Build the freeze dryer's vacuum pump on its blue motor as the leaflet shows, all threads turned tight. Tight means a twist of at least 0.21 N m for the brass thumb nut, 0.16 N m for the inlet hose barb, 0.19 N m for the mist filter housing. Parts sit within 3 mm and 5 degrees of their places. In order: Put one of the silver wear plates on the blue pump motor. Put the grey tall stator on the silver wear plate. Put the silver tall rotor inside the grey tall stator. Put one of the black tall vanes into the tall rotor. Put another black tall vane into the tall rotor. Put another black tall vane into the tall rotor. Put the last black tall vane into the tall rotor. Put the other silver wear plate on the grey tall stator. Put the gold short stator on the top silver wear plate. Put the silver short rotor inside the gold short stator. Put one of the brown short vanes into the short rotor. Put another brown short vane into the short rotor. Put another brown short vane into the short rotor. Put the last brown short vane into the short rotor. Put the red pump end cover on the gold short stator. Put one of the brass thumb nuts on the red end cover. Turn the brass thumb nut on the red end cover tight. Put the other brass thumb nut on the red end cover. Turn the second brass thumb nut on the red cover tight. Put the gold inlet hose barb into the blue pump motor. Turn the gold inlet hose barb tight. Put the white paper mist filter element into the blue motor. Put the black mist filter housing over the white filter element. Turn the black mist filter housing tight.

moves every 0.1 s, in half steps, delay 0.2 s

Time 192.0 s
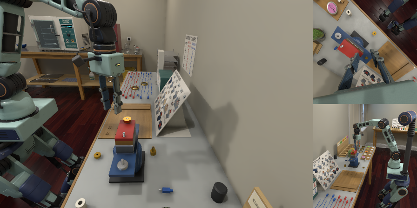C528 R461564364500600499410500544042e383476394

R450556501501400502500
R460564500501402502500
R465574500501400502500
R467580502501398502500
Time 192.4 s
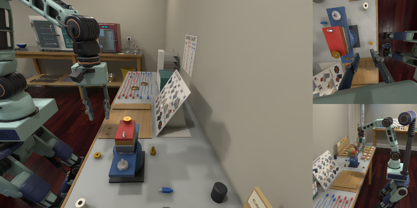C528 R449575364500600500404500471042e372472391

R469582501500398500500
R471582501500404500500
R475590499500418500500
R481594500500438500500
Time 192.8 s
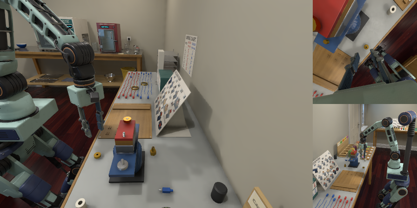C528 R442592364500600501452500412042e374472389

R489586499500464500500
R496568499
R500548500
R500528500
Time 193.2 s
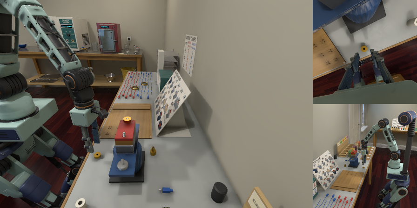C528 R438612364499600501489501401042e383476386

R498512501
hold
hold
hold
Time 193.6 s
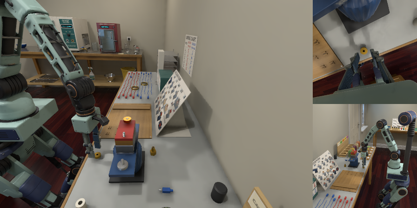C528 R438617364499600501488501401042e388479385

R505506503500498500500
R507514504
R507524502
R506530500
R504526501
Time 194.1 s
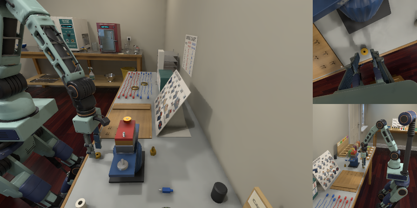C528 R439618365499600501489501401042e389480385

R500516500
hold
R500502500500500500481
hold
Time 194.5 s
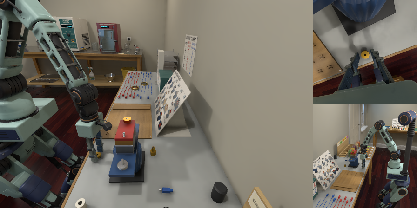C528 R440624365499600501489501401042e393482384

hold
hold
R498498501
R500486500500500500492
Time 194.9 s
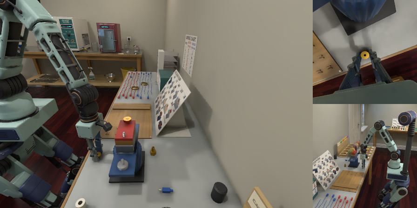C528 R440624365499600501489501401029e394482384

R500468500
R500440500
R500414500498498501500
R508390498500490500500
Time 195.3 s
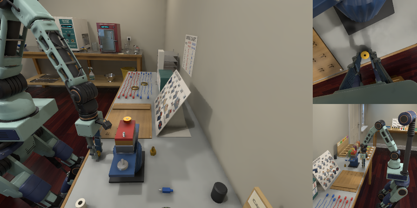C528 R440621365499600501489501401029e391481384

R515378493500476500500
R524378484501456502500
R533382479499440502500
R542386474498432501500
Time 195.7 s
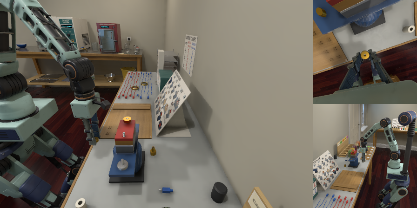C528 R441598364500600500498500400029e377473387

R549390470500428500500
R569406460501424502500
R585430451499422502500
R596458445500426500500e582538473
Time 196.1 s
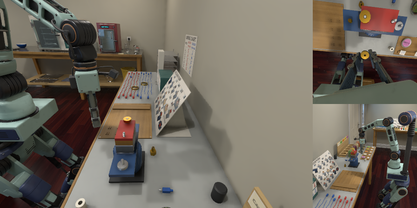C528 R450572359500600499546500411029e372472385

R594484446499434498500
R580512454499448498500
R555530468499466498500
R531534480499482498500
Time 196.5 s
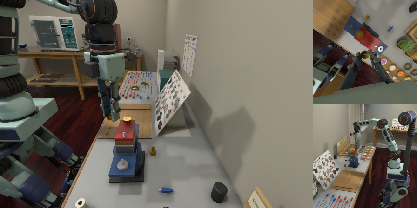C528 R469562348499600500585501447029e389480379

R512528492499492498500
R504516499
R500504500
hold
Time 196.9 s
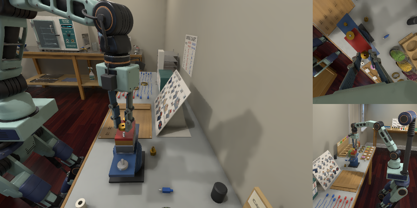C528 R477568344499600500593501462029e397486375

hold
hold
R500504500
R500508500
R500510500
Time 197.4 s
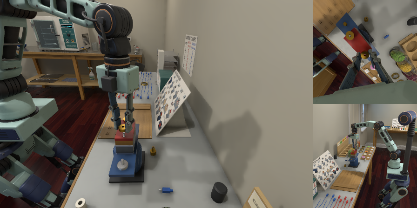C528 R477568344500600500593500463029e396486375

R500510500
R500510500
R500510500
R500510500
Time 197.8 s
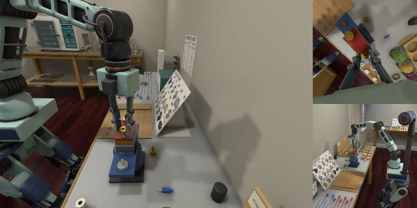C528 R477571344500600500593500463029e397486375

R500510500
R498510501
R498508501
R498508501
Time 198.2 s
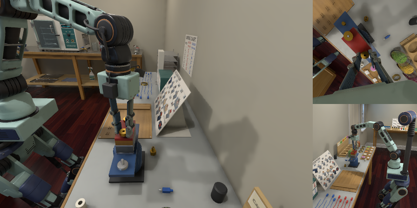C528 R477573344500600500593500463029e397486375

R500500500
hold
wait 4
R498500501500548500500
R498500501500598500500
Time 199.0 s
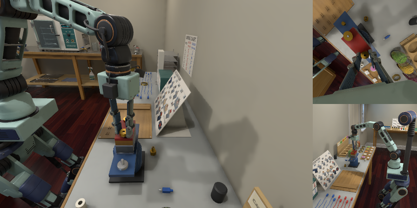C528 R477573344500600500593500463029e397486375

R498500501500612500500
R498500501499616498500
R499500502499614498500
R497498503500618500500
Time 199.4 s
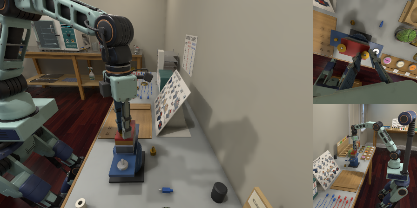C528 R477573343500600500549500413029e398487378

R497498503500616500500
R497498503500616500500
R497498503500616500500
R497498503500616500500
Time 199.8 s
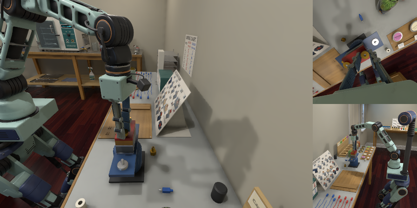C528 R477573343500600499464499407029e400487382

R497498503499616498500
R497498505499616498500e513508529
R499498504501616498500
R499498504501614498500
